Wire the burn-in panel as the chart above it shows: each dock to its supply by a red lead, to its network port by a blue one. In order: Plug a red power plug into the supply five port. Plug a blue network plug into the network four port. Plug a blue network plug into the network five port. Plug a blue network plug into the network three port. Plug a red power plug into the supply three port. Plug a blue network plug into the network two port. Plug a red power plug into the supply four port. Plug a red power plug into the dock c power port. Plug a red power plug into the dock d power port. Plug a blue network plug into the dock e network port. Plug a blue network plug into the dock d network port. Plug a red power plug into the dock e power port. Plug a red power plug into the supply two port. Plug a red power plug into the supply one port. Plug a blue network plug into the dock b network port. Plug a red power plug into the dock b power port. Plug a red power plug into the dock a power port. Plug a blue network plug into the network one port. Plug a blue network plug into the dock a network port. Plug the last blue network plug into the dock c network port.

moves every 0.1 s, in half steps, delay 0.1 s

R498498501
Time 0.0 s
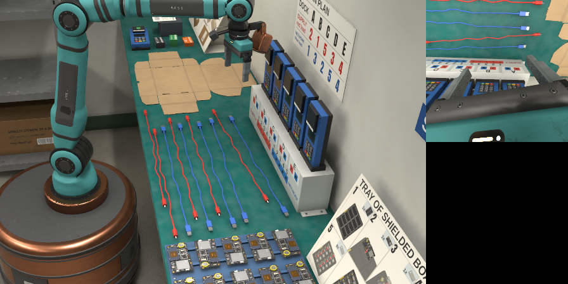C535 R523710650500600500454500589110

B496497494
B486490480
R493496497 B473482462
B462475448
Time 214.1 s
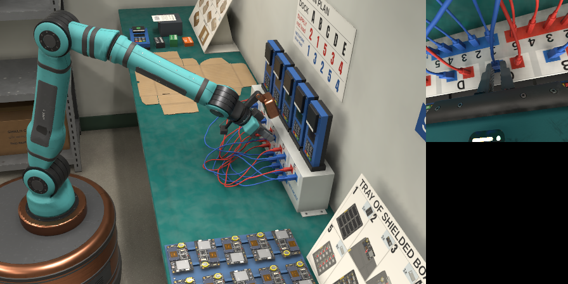C535 R553751616573567516479500598014

R496498501
hold
hold
R497498502500500500510
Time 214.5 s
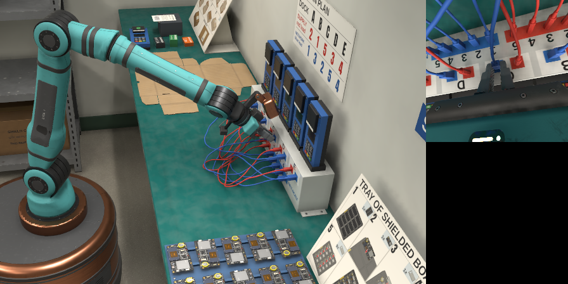C535 R553751616573566516479500598014

R497498502500500500507
hold
hold
R496494501
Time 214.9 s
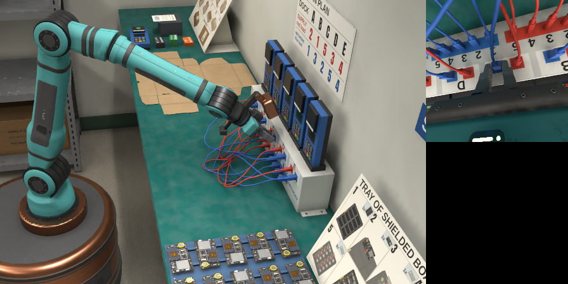C535 R553751616573566516479500598021

R490482499498500501500
R481466496498500504500
R464442493497500514500
R448424491495498522500
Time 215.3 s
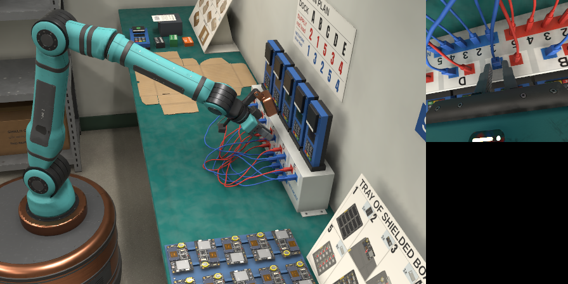C535 R551748615572567515479500598021

R437414489493500533500
R437412489492500539540
R445412489490500543540
R456412491490500543540
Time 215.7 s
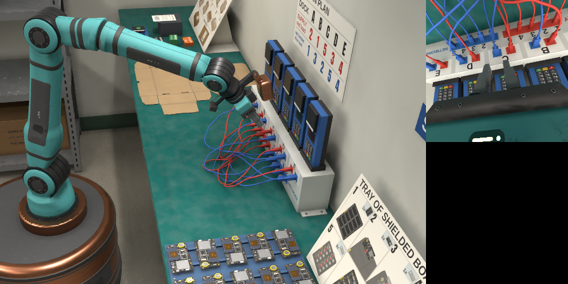C535 R540733613557581513478500598036

R468414495491500544534
R476414497491500544500
R482418498490500543500
R486424497490500540500
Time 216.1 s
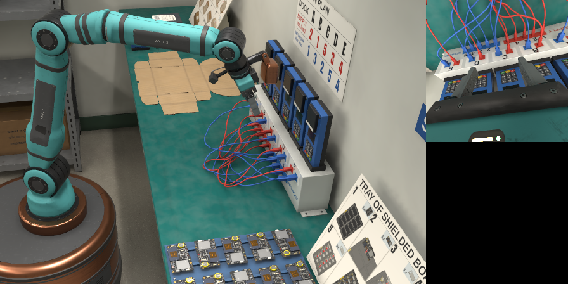C535 R535718612533594508479500598081

R488438500492500532500
R491456501495500522500
R494474502497500514500
hold
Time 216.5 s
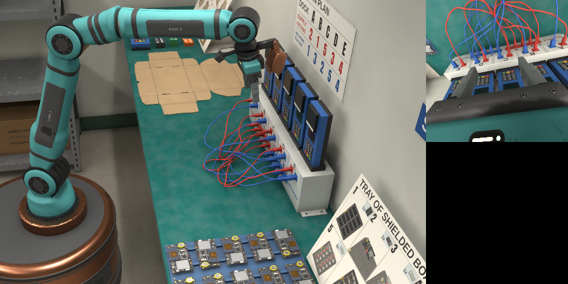C535 R533707611516599503479500598081

hold
hold
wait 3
R498498504
hold
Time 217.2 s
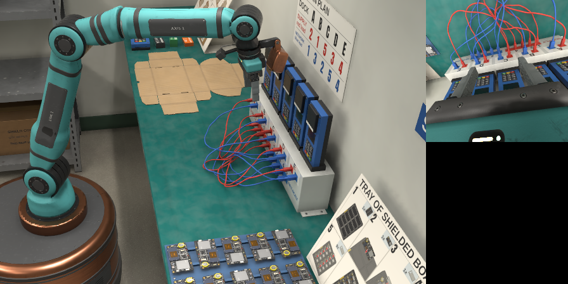C535 R533707611514599503479500598081

R498496504
R497496502
hold
hold
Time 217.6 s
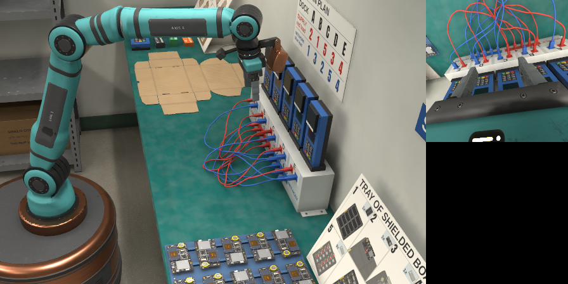C535 R533707612514599503479500598081

hold
hold
hold
hold
